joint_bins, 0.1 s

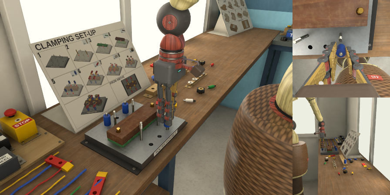R joints -25 -5 44 119 1 22 18, 350 153 73, 0 1 -100, 11 -99 -1, 20. Torso joints 263. Base. Camera 7 630 460, 59 -65 -49, -75 -67 -1

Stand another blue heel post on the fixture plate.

128 129 129 127 128 127 128 20 128 128 128 128
